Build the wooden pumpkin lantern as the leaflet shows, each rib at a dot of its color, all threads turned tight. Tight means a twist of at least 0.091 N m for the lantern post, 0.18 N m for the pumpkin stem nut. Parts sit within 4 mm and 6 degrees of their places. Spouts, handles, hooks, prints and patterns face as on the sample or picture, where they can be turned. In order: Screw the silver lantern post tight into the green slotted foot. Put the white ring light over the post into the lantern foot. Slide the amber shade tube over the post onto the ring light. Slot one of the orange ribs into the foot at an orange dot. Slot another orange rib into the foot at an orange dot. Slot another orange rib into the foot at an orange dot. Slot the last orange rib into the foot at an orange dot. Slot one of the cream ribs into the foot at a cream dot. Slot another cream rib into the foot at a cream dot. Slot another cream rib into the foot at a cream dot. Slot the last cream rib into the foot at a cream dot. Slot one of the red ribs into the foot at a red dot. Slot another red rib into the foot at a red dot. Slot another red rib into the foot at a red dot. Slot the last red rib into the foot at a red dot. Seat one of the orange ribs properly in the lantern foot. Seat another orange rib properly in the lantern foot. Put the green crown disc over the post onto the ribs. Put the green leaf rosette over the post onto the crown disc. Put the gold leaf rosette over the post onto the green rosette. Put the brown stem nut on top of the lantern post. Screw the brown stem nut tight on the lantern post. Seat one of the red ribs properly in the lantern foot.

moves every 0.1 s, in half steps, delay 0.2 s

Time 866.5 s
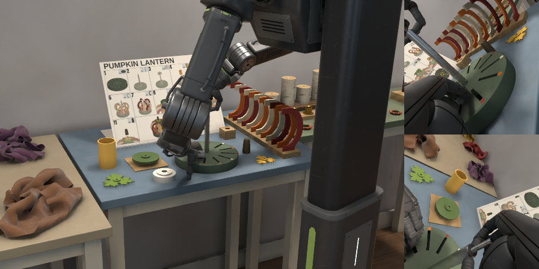C520 R506629645500600501401500516004t516528589i515551591m505538553r491536547l482535543e593566674 L496663617510595528467530410081t513511603i518410604m504411605r489410602l476412586e491590522

R502506494500498500500t499497500i500502500 Lm499514502
Rt500497500i500502499
Rt499495501i499505500m500499501r500499501l500499501
R500500500t500495501i499506500m500499505r500499504l500500502
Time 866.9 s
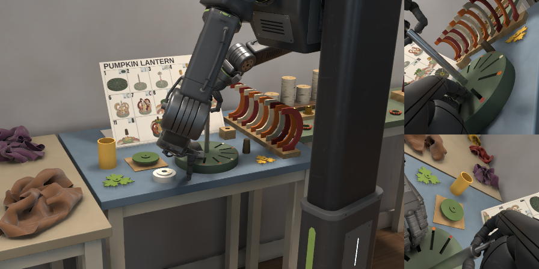C520 R506629644501600501401500513008t514526589i515554591m505538553r491536547l482535543e593566675 L496663617510595528467530410081t513511603i518410604m504410605r489410602l476412586e491590522

Rt500496501r500499503l500499503
Rt500498501i500502501m500500505r500499506l501497504
Rm500500505l501498504
Rl500500503
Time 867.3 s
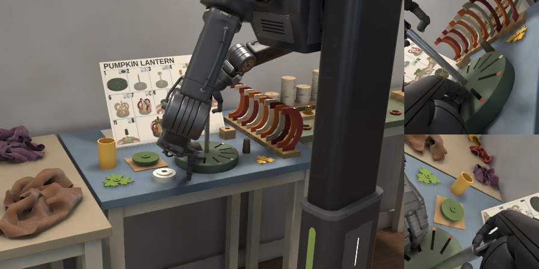C520 R506630644500600501401500513015t514520590i514559591m505537557r492535550l482534545e593566675 L496663617510595528467530410081t513511603i518410604m503410605r489410602l476412586e491590522

Ri500499500m500500503r500500502l500500502
hold
Rm500500502
Rl500500501 Lm500515503
Rm500500502
R500500500500498500500
R500500500500492500500m500500502 Lm500516503
R498500499500482500500
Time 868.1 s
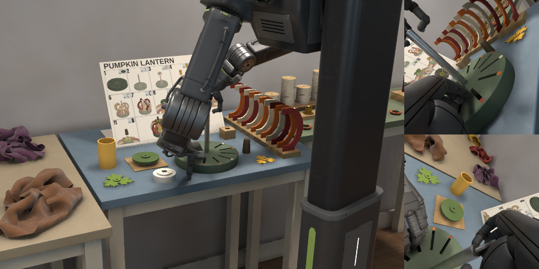C520 R506629644500600501401500513015t514520590i514559592m505537562r492534555l482533550e593566675 L496663617510595528467530410081t513511603i518410604m503410605r489410602l476412586e491590522

R499500498500472500500e491472518
R499498498500464500500
R499498496498458499500
R499498498498454499500
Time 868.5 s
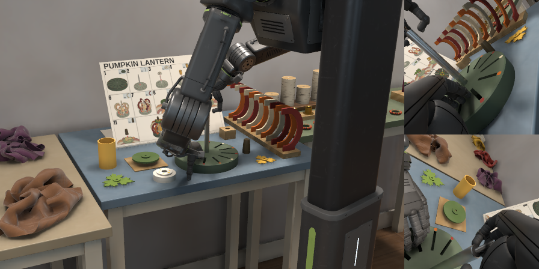C520 R506629644500600501400500505015t514520590i514559592m505536563r492534555l482533550e593564676 L496663617510595528467530410081t513511603i518410604m503410605r489410602l476412586e491590522

R499498498500452500500
R499498498500452500500
R499500498500452500500
R501500498498454499500 Lm500515502
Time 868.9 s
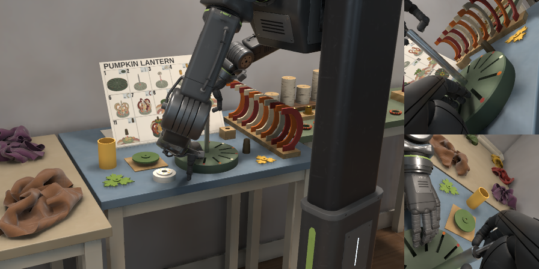C520 R506629643500600500402500481015t514520590i514559592m505536563r492534555l482533550e590557680 L496663617510595528467530410081t513511603i518410604m503410605r489410602l476412586e491590522

R501500498498454499500
R500498500500458500500
R500500500500464500500m499501500
R500500500500472500500
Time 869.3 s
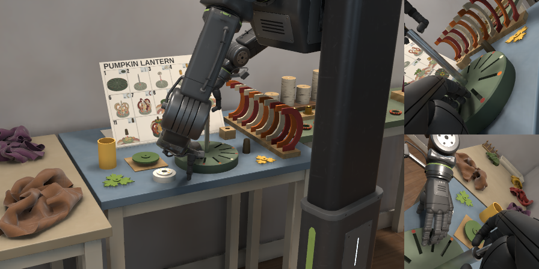C520 R506629643500600500410500457015t514520590i514559592m505536563r492534555l482533550e584548683 L496663617510595528467530410081t513511603i518410604m504411605r489410602l476412586e491590522

R500500500500482500500
hold
hold
hold
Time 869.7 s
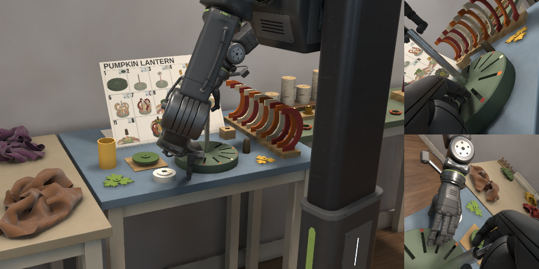C520 R506629643500600499418500442015t514520590i514559592m504537562r492534555l482533550e577541683 L496663617510595528467530410081t513511603i518410604m504410605r489410602l476412586e491590522

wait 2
R500498500m501500500
Rt500503500i500497500
R502498499502500501500t501505500i501495500
R502498499i501495500
Ri501495500
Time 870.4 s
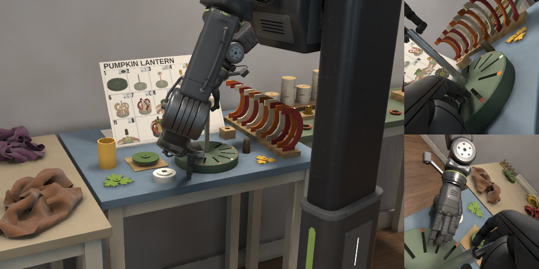C520 R505629643500600500419500441015t514520590i514558592m505537563r492534555l482533550e577541683 L496663617510595528467530410081t513511603i518410604m504410605r489410602l476412586e491590522

Ri500495500 Lm499515502
Rt500501500i500495500
Rt500502500i500500499 Lm499515503
Rt500503500i500501499
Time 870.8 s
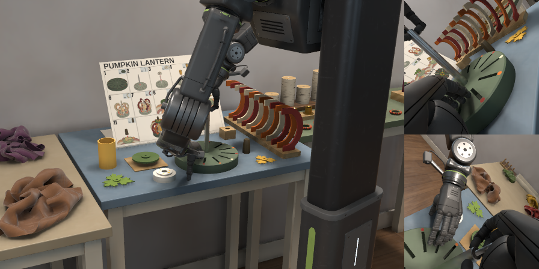C520 R506629643500600500419500441007t515525590i515552592m505537563r492534555l482533550e577540683 L496663617510595528467530410081t513511603i518410604m504410605r489410602l476412586e491590522

Rt500503500
Rt500499500i500499500
Rt501508495i502489495m500500498r500500499l501500499
Rt502517490i504481489m500500497r500500497l501500498
Rt503523485i505478483
Rm500500497l501500498 Lm499515502
Rt503523485i505477483r500500498l501500498
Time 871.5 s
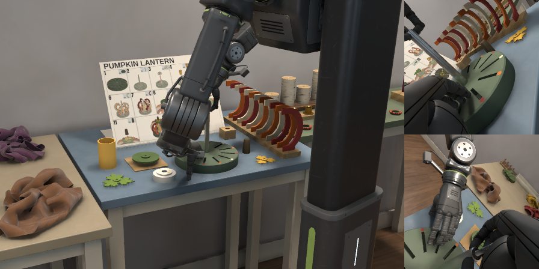C520 R506629643500600500419500441004t515527590i515551592m505537561r492534554l482533549e577540683 L496663617510595528467530410081t513511603i518410604m503410605r489410602l476412586e491590522

Rm500500497r500500498
Rr500500498l500500498
hold
Rt503522486i505478484m500500497r500500498l500500498
Rt502521487i504479485r500500498
Rt502520487l500501498
R500500500500502500500t502519488i504481486m500500497r500501498
R502502501500508500500i504481487
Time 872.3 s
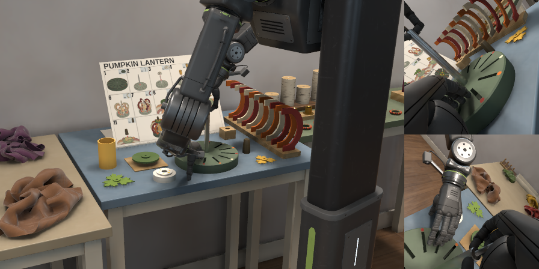C520 R506628643500600500419500441004t515528591i515551592m505538558r492533549l482533545e577540683 L496663617510595528467530410081t513511603i518410604m503410605r489410602l476412586e491590522

R502504499500514500500t502518489l500501499
R502506499500520500500m500500497r499501499
R502508501500522500500
R502508501500524500500
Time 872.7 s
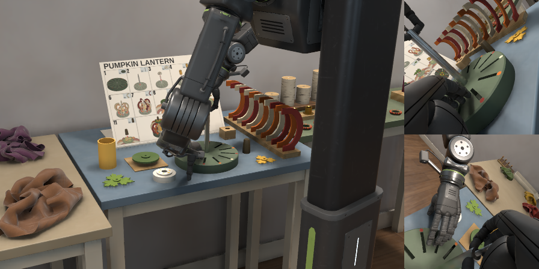C520 R506629643500600500417500445004t514528590i515551592m505538556r492534548l482534543e577541683 L496663617510595528467530410081t513511603i518410604m503410605r489410602l476412586e491590522

R502508501502524501500t504520488i505480486r500501500l500501500
R502508501502526501500t505522486i505479485m501500498
R501506502502526501500t505523485i505478484
R501506502502526501500t506524485
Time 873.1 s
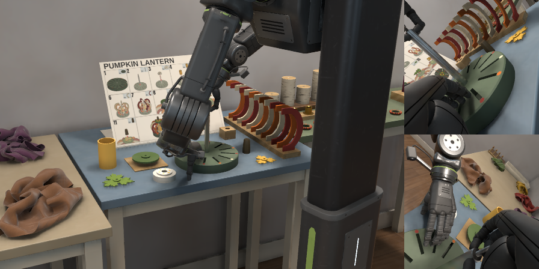C520 R506629643500600500411500455005t513527590i515551591m505538555r491535547l482535543e581546683 L496663617510595528467530410081t513511603i518410604m503410605r489410602l476412586e491590522

R503506503502524501500m500500498
R503506503502520501500
R501506502502516501500
R501506502502512501500
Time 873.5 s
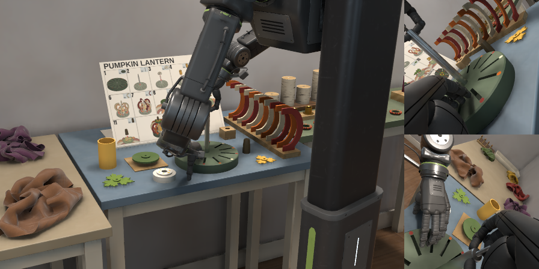C520 R506629643500600499406500467005t512527590i516551591m505538555r491536547l482535543e586551682 L496663617510595528467530410081t513511603i518410604m503410605r489410602l476412586e491590522

R503506503502510501500
R503506503502510501500
R503506503502510501500 Lm500516503
R503506503502510501500
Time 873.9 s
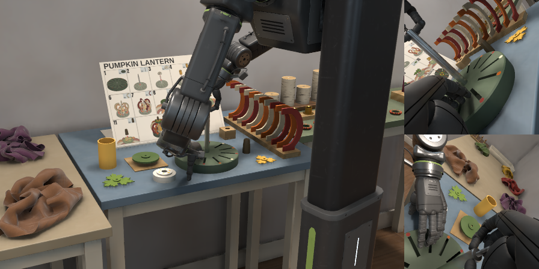C520 R506629643500600499404500472005t511527590i516551591m505538555r491536547l482535543e588554681 L496663617510595528467530410081t513511603i518410604m503410605r489410602l476412586e491590522

R503506503504510501500
R503506503504510501500t509523485i504479485e503510497
R503506503502510501500
R503506503502510501500
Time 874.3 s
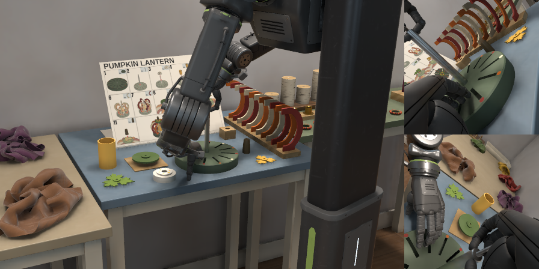C520 R506629643500600499403500476005t511527590i516551591m505538555r491536547l482535543e589555681 L496663617510595528467530410081t513511603i518410604m503410605r489410602l476412586e491590522

R503506503502510499500
R503506503502510499500
R503506503502510499500
R503506503502510501500
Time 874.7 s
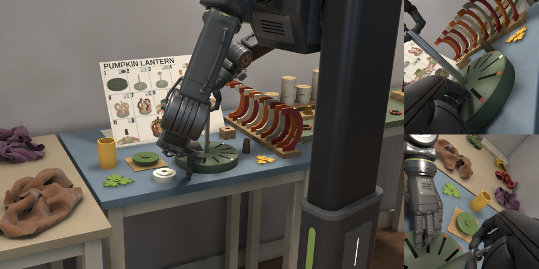C520 R506629643500600499402500480005t511527590i516551591m505538555r491536547l482535543e589556680 L496663617510595528467530410081t513511603i518410604m503410605r489410602l476412586e491590522

R503506503504510501500 Lm499517502
R503506503504510501500
R503506503504510501500
R502500501500500500500 L500500500500500500500m500517502
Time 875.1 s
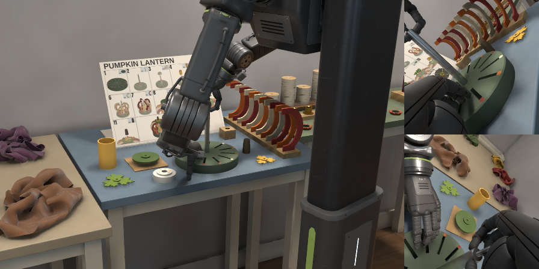C520 R505629643500600499401500485005t511527590i516551591m505539555r491536547l482535543e590557680 L496663617510595528467530410081t513511603i518410604m503410605r489410602l476412586e491590522

hold
Rt511523485i504479486 L500500500
hold
R502500501502500501500 Lm499511501
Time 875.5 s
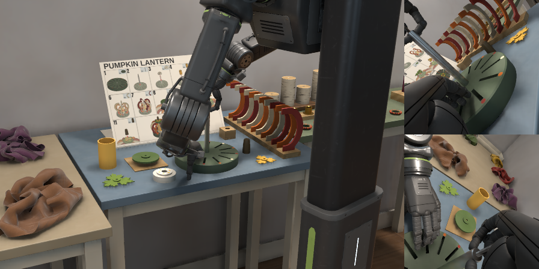C520 R505629643501600498401500485005t511527590i516551591m505538555r491536547l482535543e590557680 L496662617510595529467531411081t513511603i518410604m503414606r489410602l476412586e491590522

R502500501502498501500i504480486
R502500501502490501500t511522486i504481487 Lm500508500
R502500501502480501500 Lm500507500
R502500501502472501500 Lm500506500
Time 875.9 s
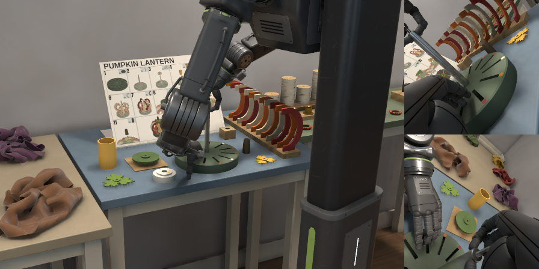C520 R505629643501600498401500484005t511527590i516551592m505538555r491536547l482535543e590557680 L496662617510595529467531411081t513511603i518410604m503416607r489410602l476412586e491590521

R500500500502470501500t508517491i502486492 Lm500505500
R500500500502478501500t503506498i501495498m500500499 Lm500504500
Rt498500500i500501500m500500501 Lm500503500
Rt497498500m500500501 Lm500501501
